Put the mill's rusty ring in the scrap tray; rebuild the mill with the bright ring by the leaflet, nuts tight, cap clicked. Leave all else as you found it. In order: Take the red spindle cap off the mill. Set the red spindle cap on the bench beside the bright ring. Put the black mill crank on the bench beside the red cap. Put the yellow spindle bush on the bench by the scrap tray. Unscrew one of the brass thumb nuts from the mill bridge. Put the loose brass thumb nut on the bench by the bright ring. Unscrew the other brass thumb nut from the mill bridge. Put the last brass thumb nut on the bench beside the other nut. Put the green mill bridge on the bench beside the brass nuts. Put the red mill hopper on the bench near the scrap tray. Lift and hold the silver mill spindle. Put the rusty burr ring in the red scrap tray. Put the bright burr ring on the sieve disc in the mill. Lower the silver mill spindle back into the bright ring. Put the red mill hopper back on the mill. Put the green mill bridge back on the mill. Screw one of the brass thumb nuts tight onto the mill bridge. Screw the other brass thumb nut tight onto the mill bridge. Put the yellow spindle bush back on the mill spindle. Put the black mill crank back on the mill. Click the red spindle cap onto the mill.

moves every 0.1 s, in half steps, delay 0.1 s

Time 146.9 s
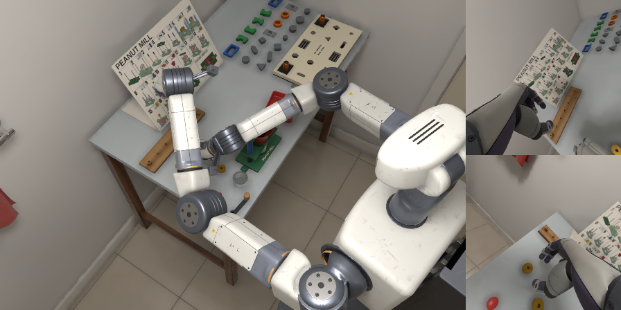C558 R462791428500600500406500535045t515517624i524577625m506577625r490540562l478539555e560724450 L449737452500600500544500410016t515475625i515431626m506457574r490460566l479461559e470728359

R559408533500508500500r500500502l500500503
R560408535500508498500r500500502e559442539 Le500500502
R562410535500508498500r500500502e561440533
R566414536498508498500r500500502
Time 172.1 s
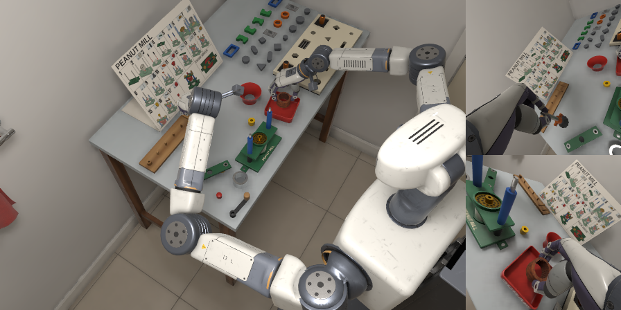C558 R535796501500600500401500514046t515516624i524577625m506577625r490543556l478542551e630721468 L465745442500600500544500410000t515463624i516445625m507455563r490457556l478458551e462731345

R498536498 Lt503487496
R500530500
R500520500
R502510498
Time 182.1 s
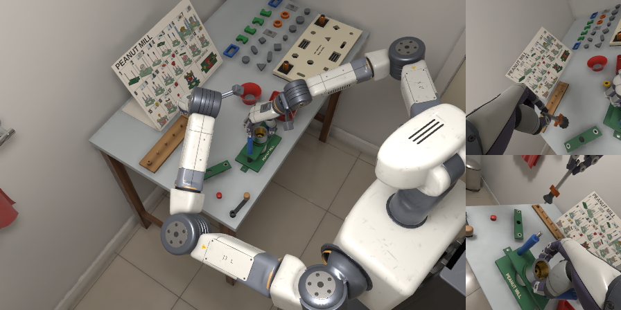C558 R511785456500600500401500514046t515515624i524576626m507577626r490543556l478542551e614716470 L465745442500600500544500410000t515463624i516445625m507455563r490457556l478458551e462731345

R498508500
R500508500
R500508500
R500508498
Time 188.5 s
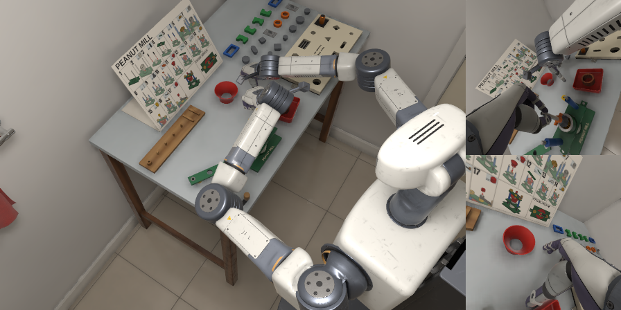C558 R505795515500600500455500589096t515489623i524606624m506605625r490540566l479539560e592723466 L510759457499600500542500409000t515464625i516445625m507455563r490457556l478458551e480737366

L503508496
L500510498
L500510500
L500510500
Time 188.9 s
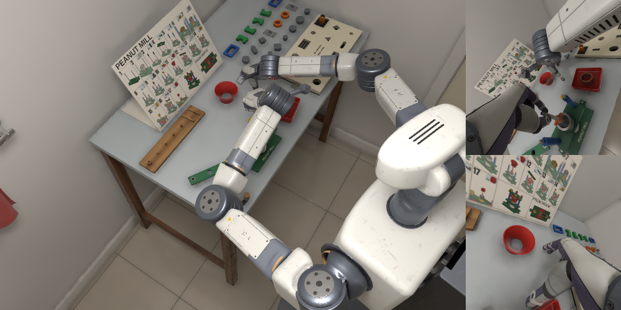C558 R505795515500600500455500589096t515489623i524606624m506605625r490540566l479539560e592723466 L511761456499600500542500409000t515464625i516445625m507455563r490457556l478458551e481738366

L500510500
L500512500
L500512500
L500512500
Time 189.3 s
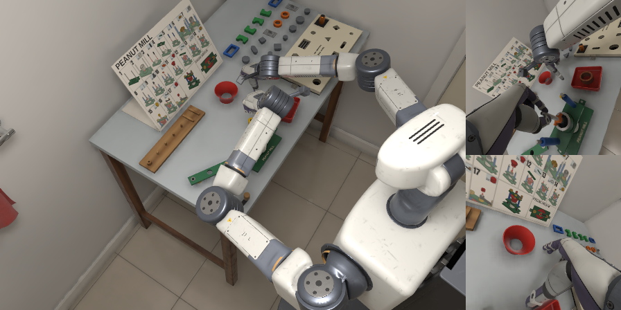C558 R505795515500600500455500589096t515489623i524606624m506605625r490540566l479539560e592723466 L511763456499600500542500409000t515464625i516445625m507455563r490457556l478458551e481739365

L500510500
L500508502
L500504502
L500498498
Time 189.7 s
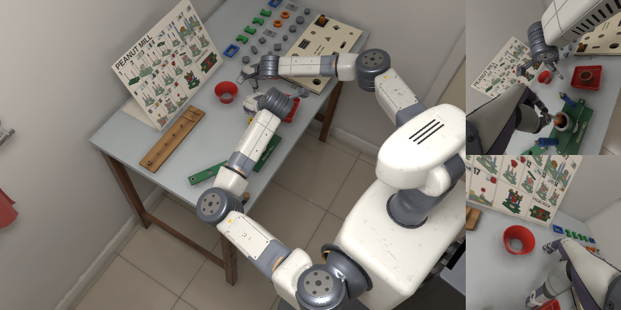C558 R505795514500600500455500589096t515489623i524606624m506605625r490540566l479539560e592723466 L511765457499600500542501409000t515463625i516445625m507455563r490457556l478458551e481740365

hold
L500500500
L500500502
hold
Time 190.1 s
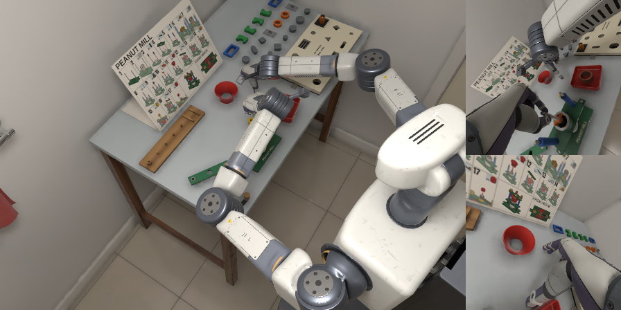C558 R505795515500600500455500589096t515489623i524606624m506605625r490540566l479539560e592723466 L511765456499600500542500409000t515464625i516445625m507455563r490457556l478458551e481740365

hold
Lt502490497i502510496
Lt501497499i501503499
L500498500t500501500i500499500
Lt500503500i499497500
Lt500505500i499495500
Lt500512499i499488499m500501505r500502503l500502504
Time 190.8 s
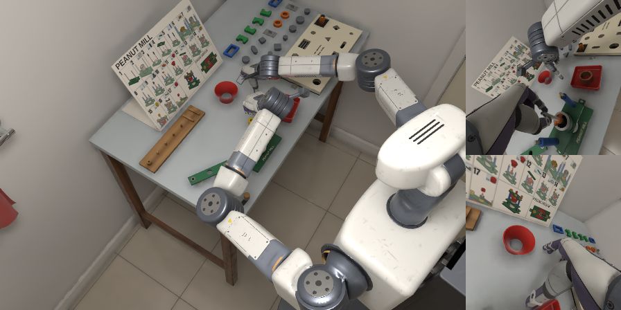C558 R505795515500600500455500589096t515489623i524606624m506605625r490540566l479539560e592723466 L511765457499600500542500409002t515466625i516442625m507455563r490457556l478458551e481740365

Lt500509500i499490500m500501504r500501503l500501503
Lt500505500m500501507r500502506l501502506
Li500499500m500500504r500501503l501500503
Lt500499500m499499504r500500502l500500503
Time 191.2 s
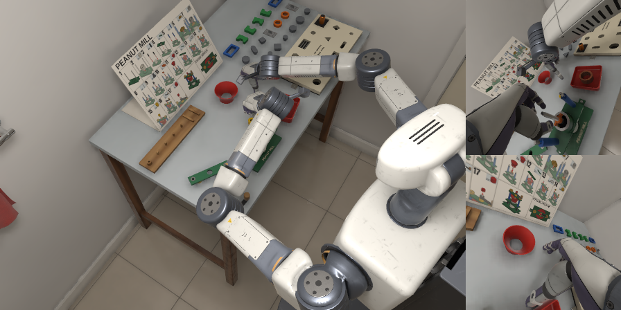C558 R505795515500600500455500589096t515489623i524606624m506605625r490540566l479539560e592723466 L511765457499600500542500409016t515476625i515431625m507457569r490459561l478461556e481740365

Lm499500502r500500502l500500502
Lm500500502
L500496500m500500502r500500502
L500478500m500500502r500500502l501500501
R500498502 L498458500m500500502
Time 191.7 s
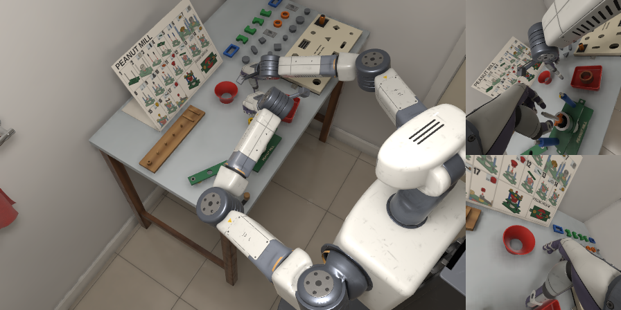C558 R505795515500600500455500589096t515489623i524606624m506605625r490540566l479539560e592723466 L511764457499600500542500409015t515475625i515432625m506456573r490459564l478461558e481740365

R489486502500496500500 L492446498r500501501
R473474503500492500500 L480446498r500501501
R443472507500488500500 L454444496
R419484508500484500500 L427446495
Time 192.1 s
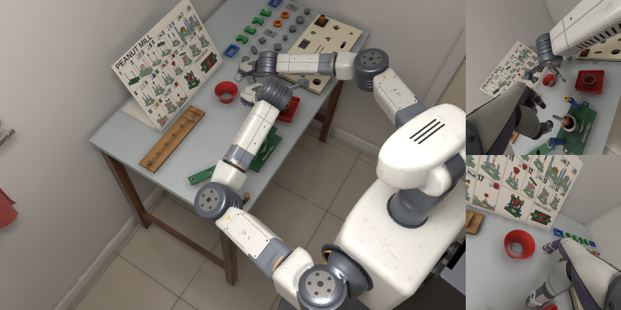C558 R501792515500600500452500588096t515489623i524606624m506605625r490540566l479539560e590722466 L508753456499600500542501409015t515475625i515432625m506457574r490460566l479460559e480735366

R409502507500482500500 L409450493
R417516507500484500500 L404456492500498500500
R448524505502490500500 L404462492
R475524503502494500500 L403464494
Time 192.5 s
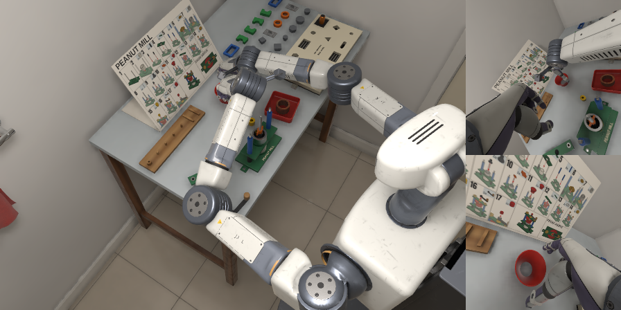C558 R484792517500600499442501581096t515489623i524606624m506605625r490540566l479539560e570726457 L490743455499600500543500410015t515475625i515432625m506457574r490460566l479460559e474729362

R495516503 L403466494e472470476
L403468494
L399474493
L400480491
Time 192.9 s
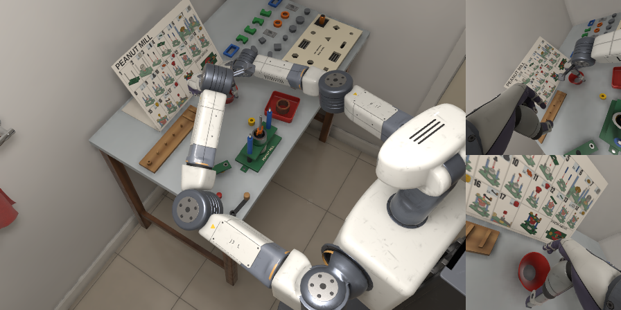C558 R483795517500600500441501580096t515489623i524606624m506605625r490540566l479539560e564729452 L469736454499600500543500410015t515475625i515432625m506457574r490460566l479460559e468723357

L404490492500498500500
L416500493
L446510497
L474514499
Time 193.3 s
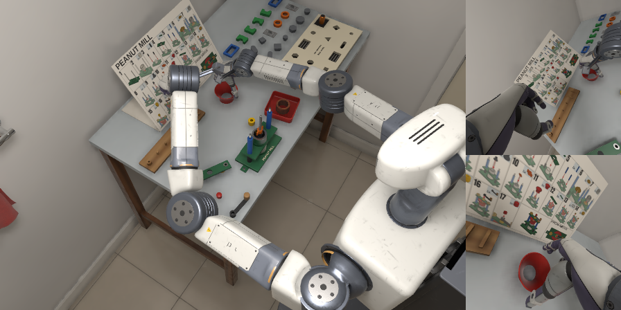C558 R482795517500600500441500580096t515489623i524606624m506605625r490540566l479539560e564729452 L451735452500600500544500410015t515475625i515432625m506457574r490460566l479460559e466720355

L492512500
hold
hold
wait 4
L502502500
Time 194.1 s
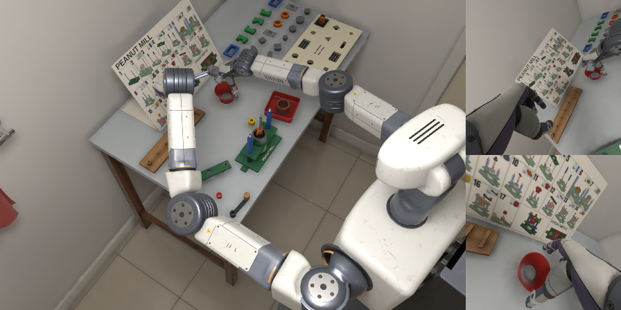C558 R482795517500600500441500580096t515489623i524606624m506605625r490540566l479539560e564729452 L449737452499600500544500410015t515475625i515432625m506457574r490460566l479460559e465721354

hold
hold
hold
R500516500
R500530500
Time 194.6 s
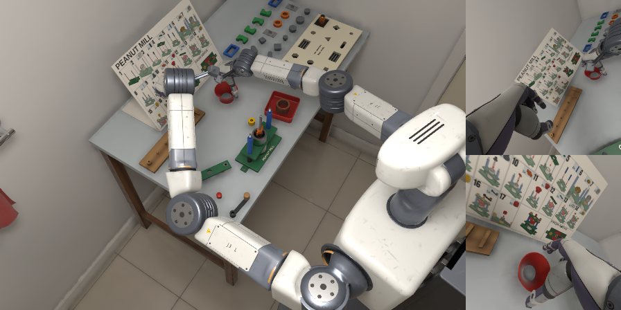C558 R482795517500600500441500580096t515489623i524606624m506605625r490540566l479539560e564729452 L449737452499600500544500410015t515475625i515432625m506457574r490460566l479460559e465721354

R500538500
R500532502
R498520502
hold
